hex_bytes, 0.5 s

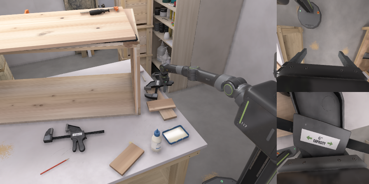R 195 1096 1443, -1 100 0, -20 0 98, 76. L 533 713 327, 0 100 0, 39 0 -92, 110. Camera 1998, -1 62 79, 100 2 0

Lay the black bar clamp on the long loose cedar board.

7F67E98347EE7FE804000802800800800800800000
